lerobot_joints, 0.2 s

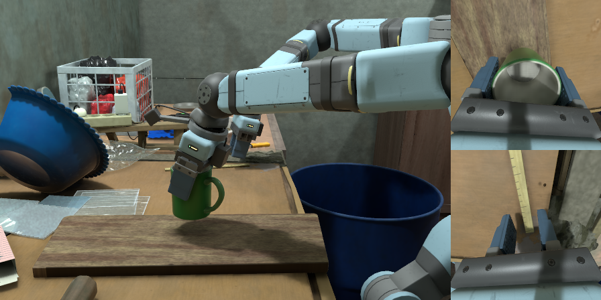R joints 90 62 -110 107 -108 61 -130, 585 -390 45, 26 0 -97, 1 -100 0, 34. L joints 90 11 -102 67 -95 61 -151, 755 -1 113, 30 -17 -94, -50 -87 0, 75. Torso joints 218. Camera 827 755 404, -17 -94 -29, -98 18 1
{"right_j1.pos": 89.5, "right_j2.pos": 62.1, "right_j3.pos": -109.6, "right_j4.pos": 106.9, "right_j5.pos": -108.4, "right_j6.pos": 61.1, "right_j7.pos": -129.9, "right_grip.pos": 36, "left_j1.pos": 90.0, "left_j2.pos": 10.5, "left_j3.pos": -101.9, "left_j4.pos": 66.8, "left_j5.pos": -95.0, "left_j6.pos": 61.4, "left_j7.pos": -150.8, "left_grip.pos": 79, "t1.pos": 218.1}

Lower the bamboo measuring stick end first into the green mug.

{"right_j1.pos": 89.5, "right_j2.pos": 62.1, "right_j3.pos": -109.6, "right_j4.pos": 106.9, "right_j5.pos": -108.4, "right_j6.pos": 61.1, "right_j7.pos": -129.9, "right_grip.pos": 36, "left_j1.pos": 89.2, "left_j2.pos": 12.1, "left_j3.pos": -102.4, "left_j4.pos": 66.8, "left_j5.pos": -95.8, "left_j6.pos": 60.6, "left_j7.pos": -150.0, "left_grip.pos": 69, "t1.pos": 218.2}
